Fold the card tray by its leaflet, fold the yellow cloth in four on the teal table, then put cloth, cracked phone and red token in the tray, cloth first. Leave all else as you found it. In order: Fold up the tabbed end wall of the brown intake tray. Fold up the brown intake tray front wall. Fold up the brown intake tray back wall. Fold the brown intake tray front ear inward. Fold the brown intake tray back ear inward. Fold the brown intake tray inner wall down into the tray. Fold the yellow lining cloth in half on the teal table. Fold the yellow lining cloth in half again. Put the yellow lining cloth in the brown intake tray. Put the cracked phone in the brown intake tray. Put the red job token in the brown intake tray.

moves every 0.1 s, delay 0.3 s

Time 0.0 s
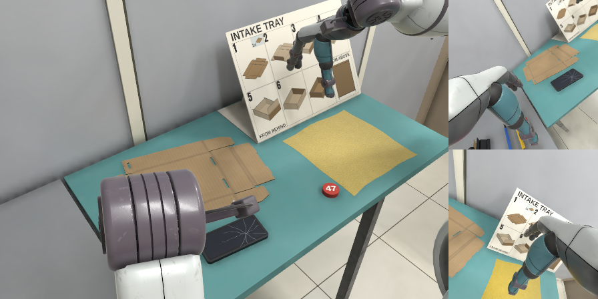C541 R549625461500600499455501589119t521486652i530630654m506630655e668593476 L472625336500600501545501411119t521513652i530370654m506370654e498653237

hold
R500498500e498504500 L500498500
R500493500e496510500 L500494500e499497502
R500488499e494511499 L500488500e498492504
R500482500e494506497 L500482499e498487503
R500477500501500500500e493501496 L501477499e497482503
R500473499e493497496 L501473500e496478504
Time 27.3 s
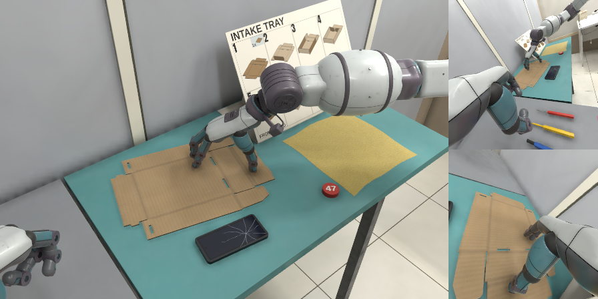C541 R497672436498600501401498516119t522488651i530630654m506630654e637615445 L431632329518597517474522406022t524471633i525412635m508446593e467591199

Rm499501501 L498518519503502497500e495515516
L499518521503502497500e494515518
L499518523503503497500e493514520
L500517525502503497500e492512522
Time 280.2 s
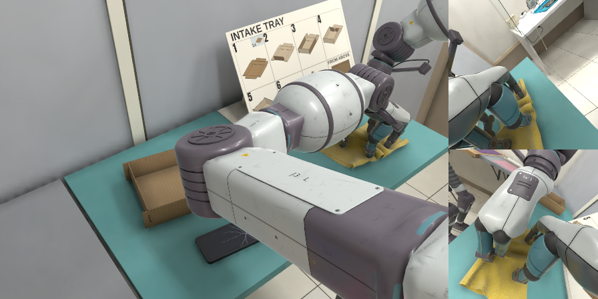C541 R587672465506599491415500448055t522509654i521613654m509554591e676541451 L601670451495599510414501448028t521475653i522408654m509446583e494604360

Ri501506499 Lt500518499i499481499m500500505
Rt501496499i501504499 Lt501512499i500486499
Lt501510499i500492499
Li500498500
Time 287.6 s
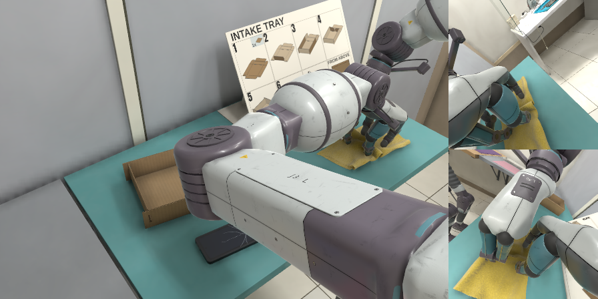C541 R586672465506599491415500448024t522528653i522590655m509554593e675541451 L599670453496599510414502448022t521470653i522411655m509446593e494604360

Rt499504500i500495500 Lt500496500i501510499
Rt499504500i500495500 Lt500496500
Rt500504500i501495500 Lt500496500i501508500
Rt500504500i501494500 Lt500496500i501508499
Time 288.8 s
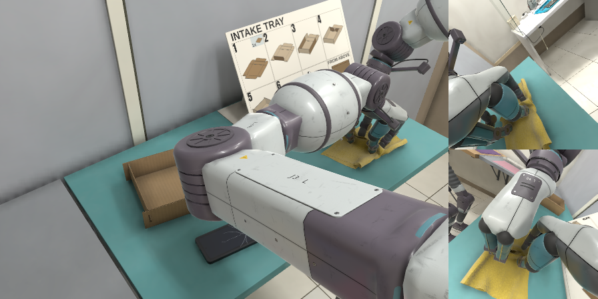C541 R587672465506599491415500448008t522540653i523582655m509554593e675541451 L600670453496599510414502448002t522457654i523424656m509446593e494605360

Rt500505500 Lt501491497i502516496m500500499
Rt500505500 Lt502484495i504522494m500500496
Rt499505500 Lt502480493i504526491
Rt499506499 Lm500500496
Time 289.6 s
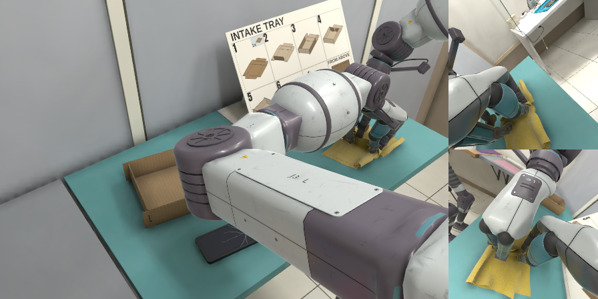C541 R587672465506599491415501448000t522550654i523583655m509555593e675541451 L599670453496599510414501448000t521453653i524433656m509446589e494604360

Rm500500496 Lm500500496
Rm500500496 Lm500500496
Rt501513495i502487496m500500496 Lm500499497
Rm500500496
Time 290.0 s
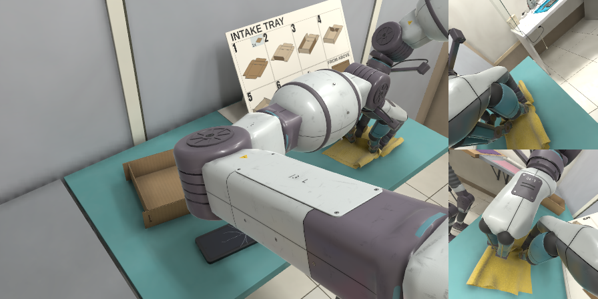C541 R586672465506599491415500448000t522557652i524578654m509554590e675541451 L599670453496599510414502448000t521452653i524433656m509446583e494604360

Rm500500496 Lm500499499
Rm500500496
Rm500500496
hold
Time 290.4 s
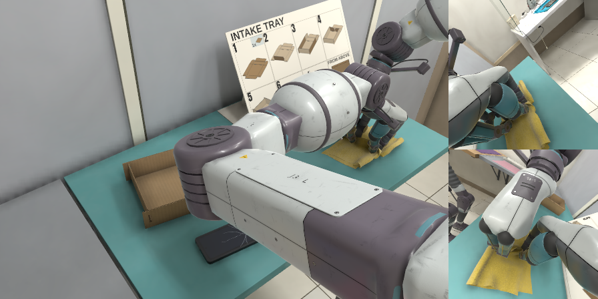C541 R587672465506599491415500448000t522556652i524577654m509554586e675541451 L599670453496599510414502448000t521452653i524433656m509445579e494604360

Rm500501498
Rm500501498
Rm500501498
Rm500501499
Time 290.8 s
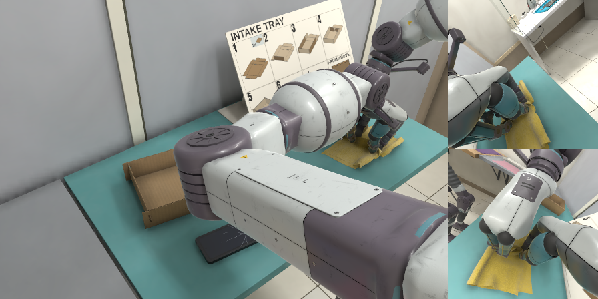C541 R587672465506599491415500448000t522557652i524577654m509554580e675541451 L599670453496599510414502448000t521452653i524433656m509444579e494604360

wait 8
R502495501 L498496501
R502484500 L497486501e496488503
R499473497 L497474500
R497469493e511483493 L496469495
R495468491 L494467491
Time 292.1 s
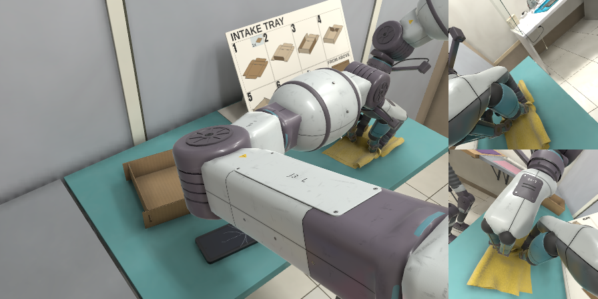C541 R587671465506599491415501448000t522557652i524577654m509556578e675540451 L599669453496599509414501448000t522452653i525433656m509444579e493604360

R492469490 L492467490
R490471490500500500500 L491471490
R490474489 L491474490
R490475488 L491475489e486484494
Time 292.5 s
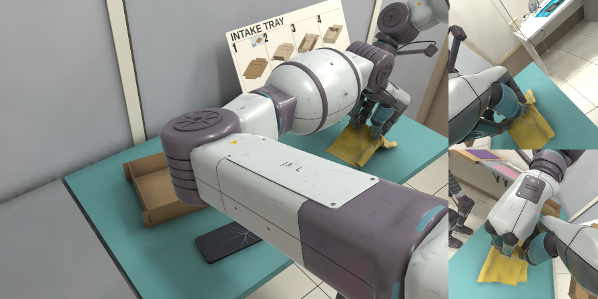C541 R585657463506599492415501448000t522557652i524577654m509556578e680533448 L597655450495599510414501448000t522452653i525433656m509444579e489597360

R490476487 L490476487e485484493
R490478486 L489478486e485487491
R489481486 L489481486e486490490
R492488492 L493488491
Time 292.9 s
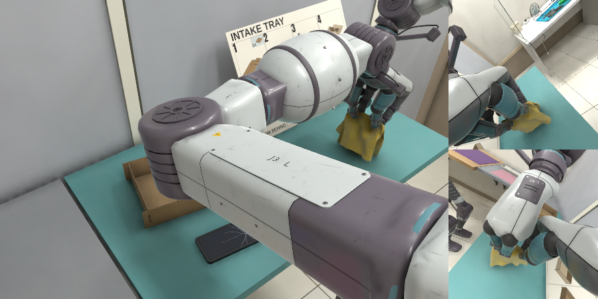C541 R581646458506600492415501448000t522557652i524577654m509556578e680525446 L593644446495599510414501448000t522452653i525433656m509444579e483591357

R497497497 L497497497
hold
hold
hold
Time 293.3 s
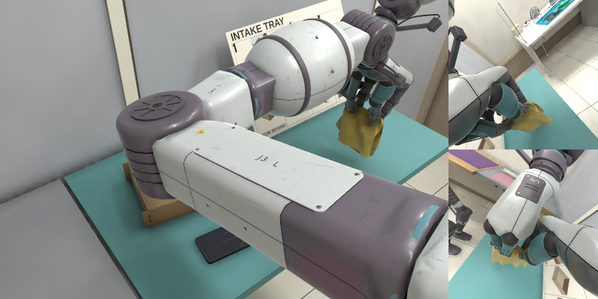C541 R577639453506599492415501448000t522557652i524577654m509556578e679519444 L589637441495599510414501448000t522452653i525433656m509444579e478586354

hold
L500500499
R500500499 L500500499
hold
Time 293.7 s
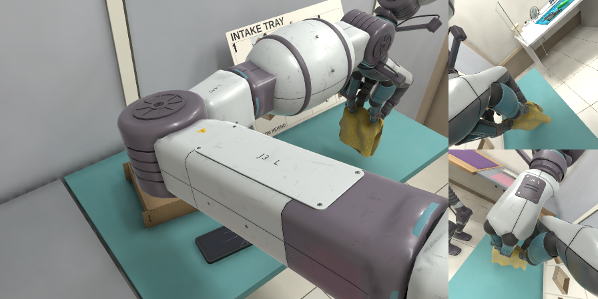C541 R577639453506599492415501448000t522557652i524577654m509556578e679520444 L589638441495599509414500448000t522452653i525433656m509444579e478586354

R500500500
hold
hold
hold
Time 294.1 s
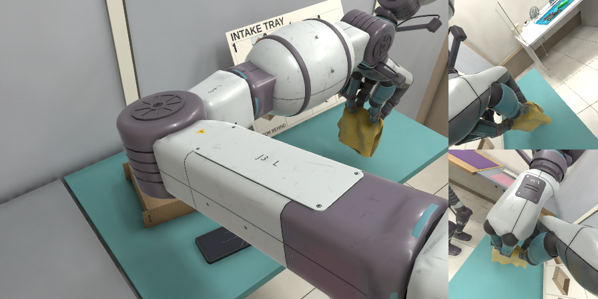C541 R577639453506599492415501448000t522557652i524577654m509556578e679520444 L589637441495599509414500448000t522452653i525433656m509444579e478586354

hold
hold
hold
hold
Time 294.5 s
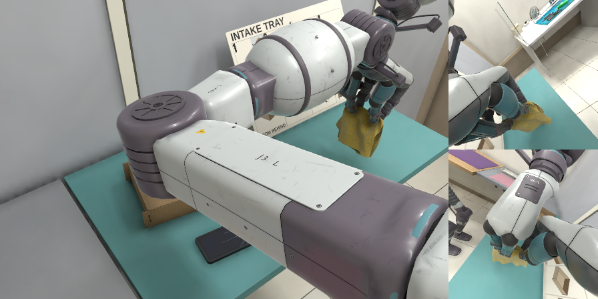C541 R577639453506599492415501448000t522557652i524577654m509556578e679520444 L589637441495599509414500448000t522452653i525433656m509444579e478586354

hold
R506508504498501502500 L505508504
R513516508497501505500 L511517507
R518521511496501506500 L516521510
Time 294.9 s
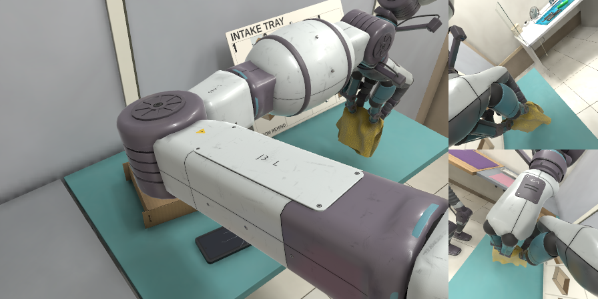C541 R577639453506599492415501448000t522557652i524577654m509556578e679520444 L589637441495599509414500448000t522452653i525433656m509444579e478586354

R519520511496501506500 L517518511
R518518511496501505500 L516516510
R517516510497500505500 L515516509
R517515510498500505500 L516515510e516506511
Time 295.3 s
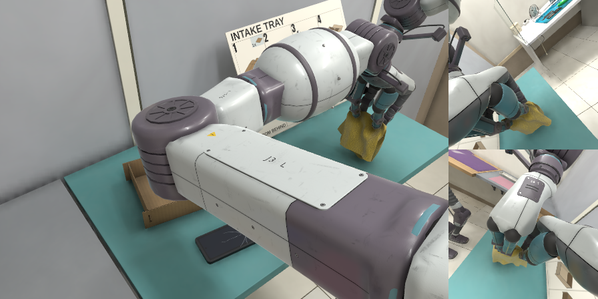C541 R582645456499599487414493449000t522557652i524577654m509556578e686528444 L594644444495599509414500448000t522452653i525433656m509444579e482590356

R518515511498501504500 L517515511e517505511
R519515512497501504500 L518514511e518507511
R519515512497500505500 L518515511e518508510
R518515511497500505500 L518516511
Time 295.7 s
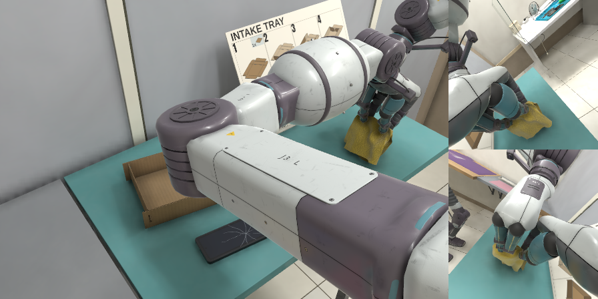C541 R589652460492598483415484450000t522557652i524577654m509556578e693538443 L601651448495599509414500448000t522452653i525433656m509444579e489593361

R517514511497501504500 L517514511
R517515511498501503500 L516514510
R517516511498500503500 L516515510
R517516510498500503500 L516516510e520518504
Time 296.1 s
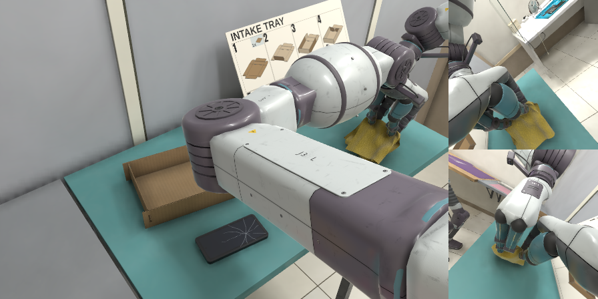C541 R597658465485597479416476451000t522557652i524577654m509556578e698545442 L609657453495599509414500448000t522452653i525433656m509444579e497596365

R516516510498501503500 L516516510e522525502
R516516511498501503500 L515517509e521521502
R515515510498500503500 L514515508
R509509506 L509509506
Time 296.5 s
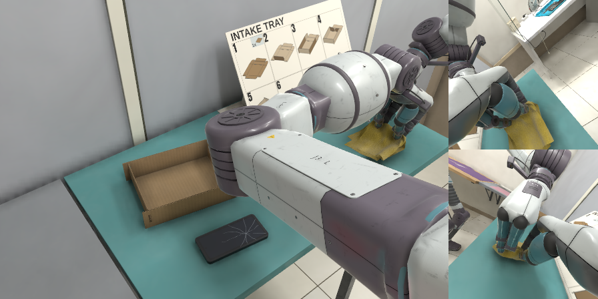C541 R604664469481595476417472453000t522557652i524577654m509556578e699550442 L615662457495599509414500448000t522452653i525433656m509444579e505601368

hold
hold
hold
R500501500
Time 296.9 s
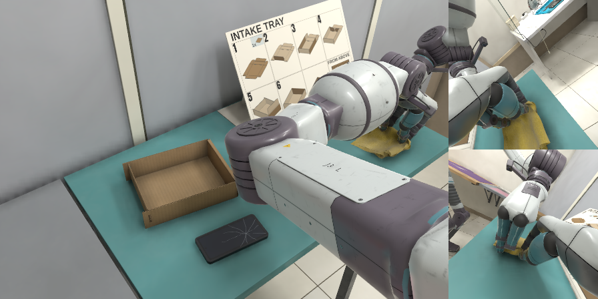C541 R610670473477594474418467454000t522557652i524577654m509556578e698554443 L621668460495599509414500448000t522452653i525433656m509444579e513607369

hold
hold
R500499500500500501500t501512495
R500499500t500502498i501493498m500500502 L500499499t501492497i502510496m500501503
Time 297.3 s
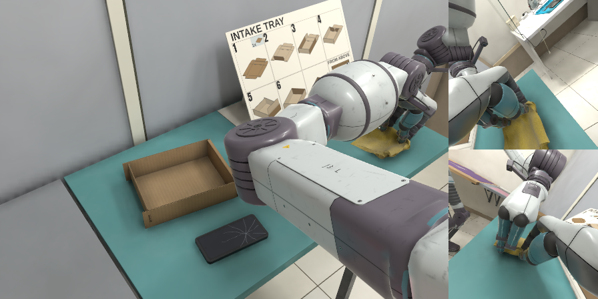C541 R609670473477594474418467454000t522557652i524577654m509556578e698554443 L620668460495599509414501448000t522452653i525433656m509444579e513608369

R500499500t499483501i499504500m500499505 L501499499t500509500i499491500m500500507
R500499501t500477502i498512501m500498511 L501498500t500521500i498479500m500503510
R500498501t500471501i498515501m500499507 L501498500t500524501i497476500m500501510
R500497501t500481500 L501497500t500516500i498483499m500500507
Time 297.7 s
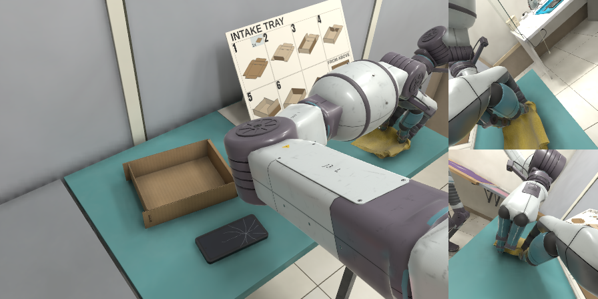C541 R609670473476594474418467454000t522556652i524577654m509556579e698555443 L620668460495599509414501448000t522452653i525433656m509445579e513608369

R500497501i500503500m500500503 L501497500t500506500i499494499m500500503
R501497501m499500505 L502497501m500499502
R502495502500500499500 L503496502
R504493503501500498500 L504494503
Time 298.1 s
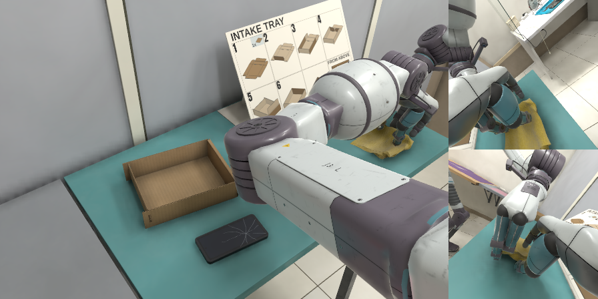C541 R609669473476594474418467454025t522527653i522591655m509554588e698554443 L621667460495599509414501448027t522475653i522410655m509446592e513607369

R504491503501500498500 L505491503
R504490502502500497500e509498495 L505489503
R502487500503499494500 L503487502
R500485499505499492500 L501485501
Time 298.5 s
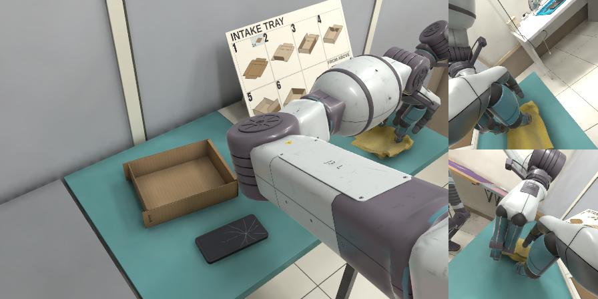C541 R611666474478594475417468454027t521525653i522591655m508554592e700553442 L622665461495599509414501448028t522475653i522409655m509446593e514606370

R496481499506499490500 L499482500
R496481498506499490500 L498482499
R497487499504499494500 L499488499
hold
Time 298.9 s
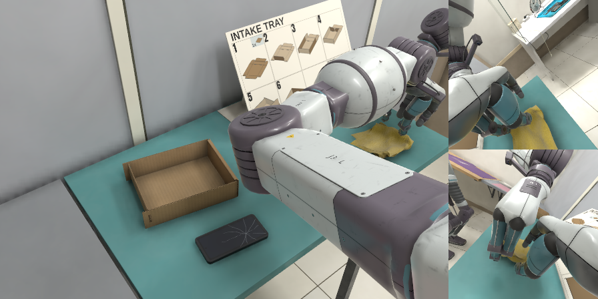C541 R612662474485597479416476452027t521525653i522591655m508554592e703550439 L623660462495599510414501448028t522475653i522409655m509446593e514604372

hold
hold
hold
hold
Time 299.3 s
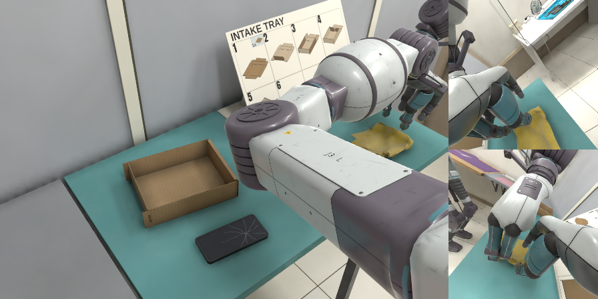C541 R611657474494599485414487450027t521525653i522591655m508554592e704546438 L623655461495599509414501448028t522475653i522409655m509446593e513602372

hold
R501500501
R502499502
R504498502
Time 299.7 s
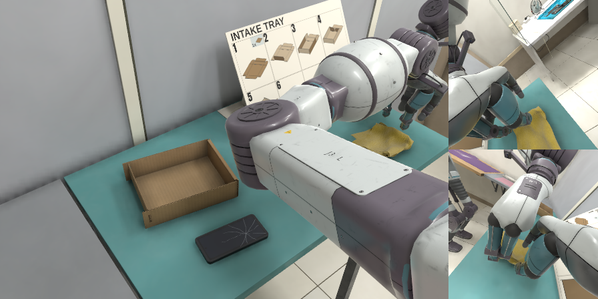C541 R611657474494599484415487450027t521525653i522591655m508554592e704546439 L623655461495599509414501448028t522475653i522409655m509446593e513602372

R505497502501501499500
R506497503
R507495503
R509496504501501499500
